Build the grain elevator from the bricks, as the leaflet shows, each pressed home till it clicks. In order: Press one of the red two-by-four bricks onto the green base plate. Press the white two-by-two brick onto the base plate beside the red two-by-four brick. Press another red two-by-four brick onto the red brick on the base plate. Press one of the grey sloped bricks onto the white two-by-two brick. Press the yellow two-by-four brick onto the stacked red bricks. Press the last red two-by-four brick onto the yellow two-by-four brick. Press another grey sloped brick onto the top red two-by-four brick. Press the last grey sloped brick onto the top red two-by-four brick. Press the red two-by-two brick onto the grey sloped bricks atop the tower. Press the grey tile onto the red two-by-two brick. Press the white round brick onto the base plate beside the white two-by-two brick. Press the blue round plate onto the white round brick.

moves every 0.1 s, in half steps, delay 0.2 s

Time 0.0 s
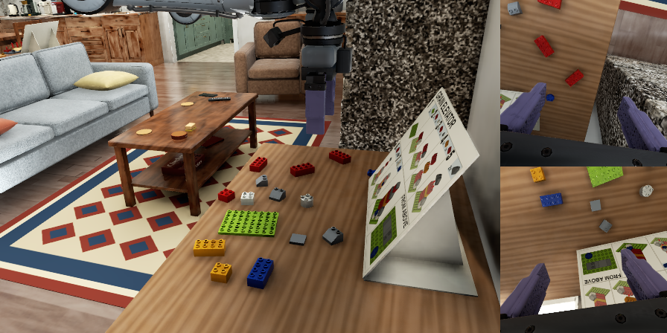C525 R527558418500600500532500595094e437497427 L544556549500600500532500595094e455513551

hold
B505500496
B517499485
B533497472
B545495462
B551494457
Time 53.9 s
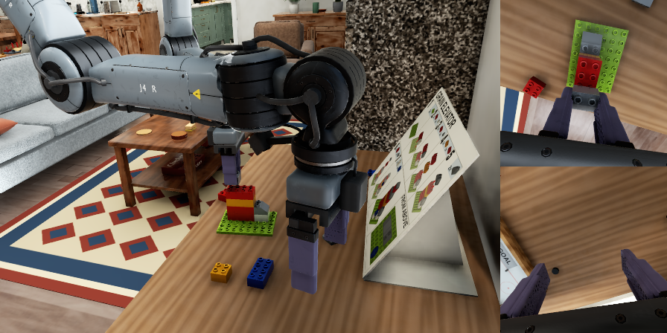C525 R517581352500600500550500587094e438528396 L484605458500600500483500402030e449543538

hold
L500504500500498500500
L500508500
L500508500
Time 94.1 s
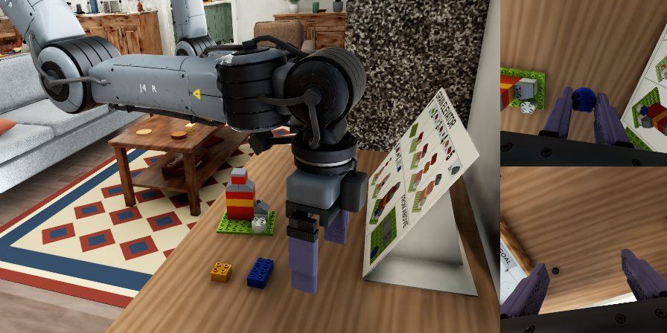C525 R517581352500600500550500587094e438528396 L524600459501600500598499480030e461544524

L400548437499496501500
L415558453
L436562469500498500500e482500484
L462554485
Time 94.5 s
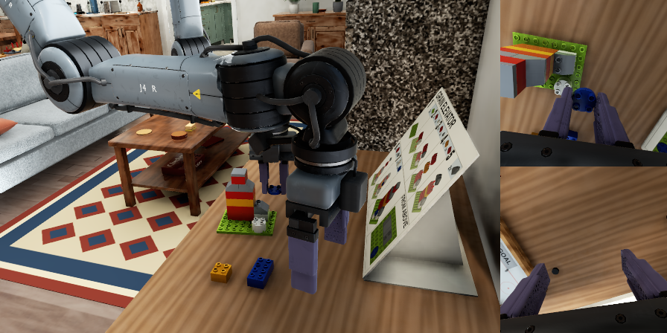C525 R517581352500600500550500587094e438528396 L503610446500600500599500483030e458544523

L483538495
L499526501
L503518503
hold
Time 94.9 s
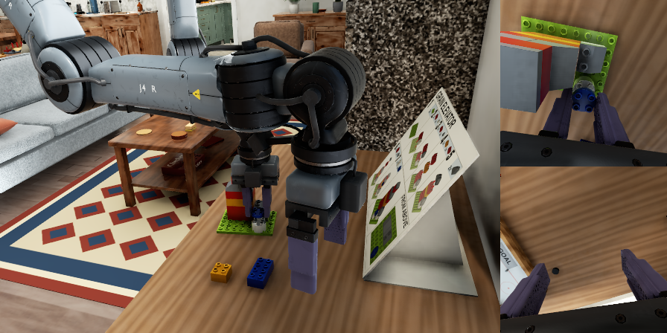C525 R517581352500600500550500587094e438528396 L498620444500600500599500484030e455544521

hold
hold
hold
hold
L500504500
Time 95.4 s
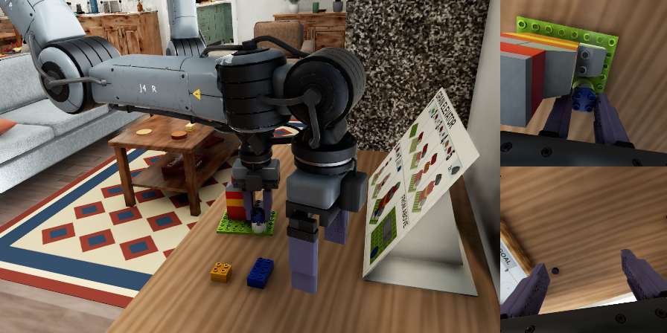C525 R517581352500600500550500587094e438528396 L498621444500600500599500484030e455544520

L499508501
L497508500500502500500
hold
L501506499
L501508499
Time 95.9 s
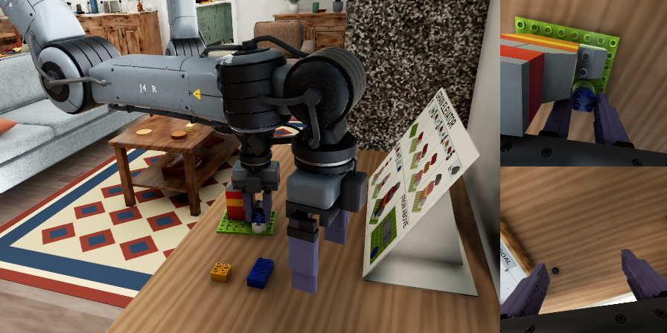C525 R517581352500600500550500587094e438528396 L497622444500600500599500483030e455544520

L499510501
L499516504
L497520506
L496520507
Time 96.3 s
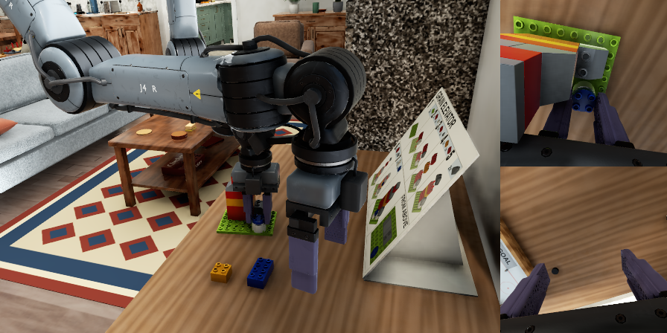C525 R517581352500600500550500587094e438528396 L498623444500600500598500483030e455544520

L496522507
hold
hold
L497510503
L499502501501500501510
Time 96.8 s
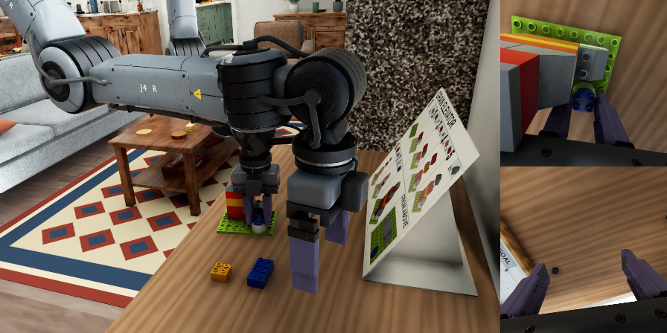C525 R517581352500600500550500587094e438528396 L498623444500600500598500483030e455544520

L500500500501500501509
hold
hold
hold
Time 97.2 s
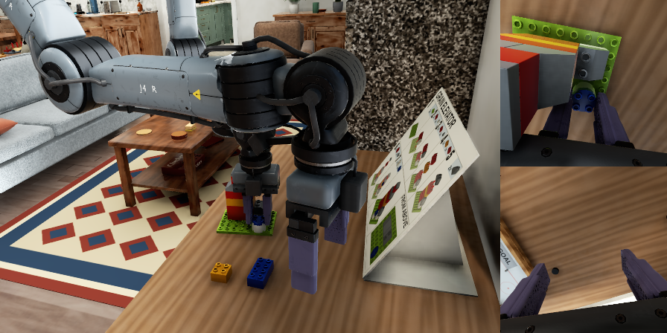C525 R517581352500600500550500587094e438528396 L498623444500600500598500483036e455544519

L500498500
L500496500500500500509
L500486500
L501470499
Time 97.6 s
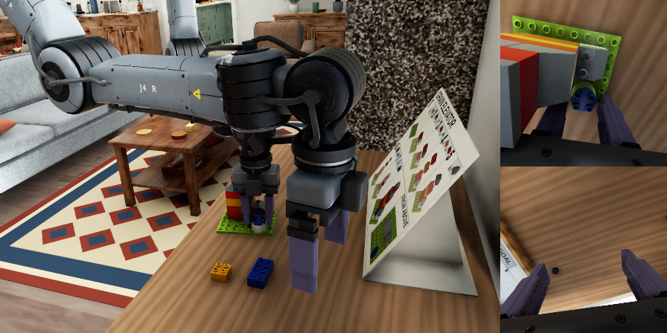C525 R517581352500600500550500587094e438528396 L498623444500600500598500483039e455544519

L505444494
L508424488500500500522
L512414484
L513412482
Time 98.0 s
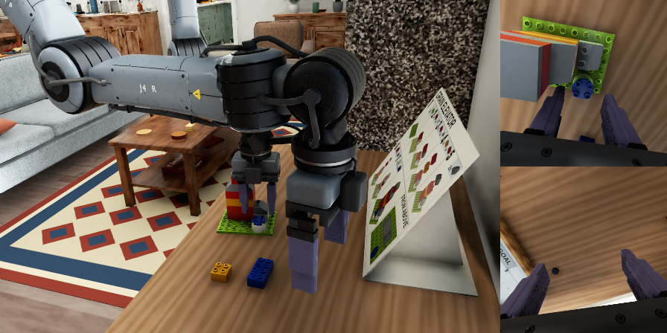C525 R517581352500600500550500587094e438528396 L498612443500600500599500483062e457544522

L511416485
L508424488
L505444491
L503466497
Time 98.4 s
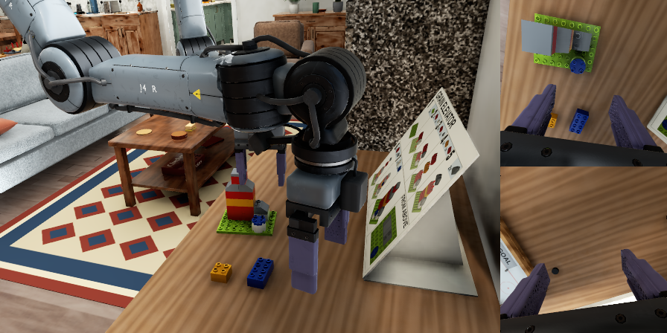C525 R517581352500600500550500587094e438528396 L501593439500600500598500483070e463544521

L500486500
L500496500
hold
hold
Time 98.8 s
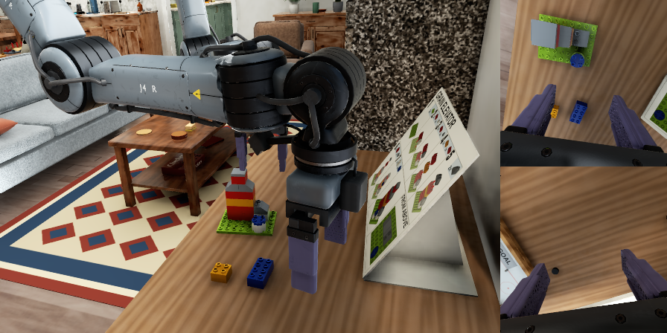C525 R517581352500600500550500587094e438528396 L501588439500600500599500483070e464543520

hold
hold
hold
hold
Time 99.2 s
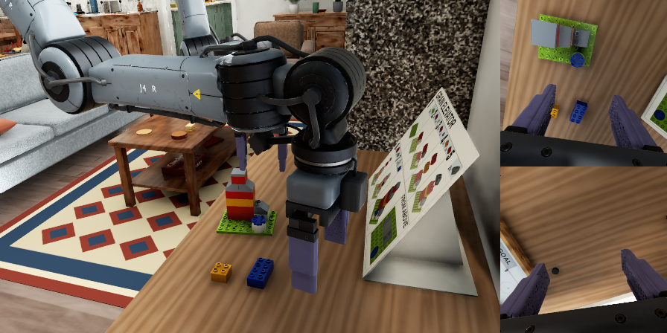C525 R517581352500600500550500587094e438528396 L501588439500600500599500483070e464543520

hold
hold
hold
hold
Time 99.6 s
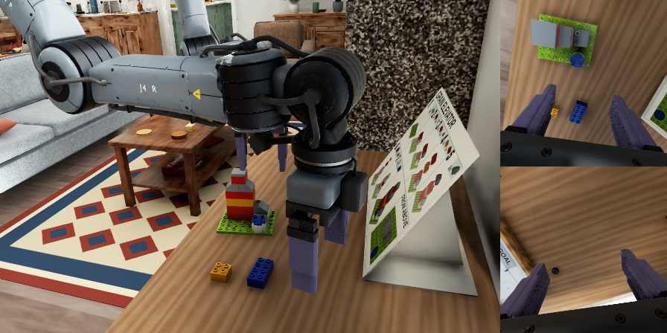C525 R517581352500600500550500587094e438528396 L501588439500600500599500483070e464543520

done
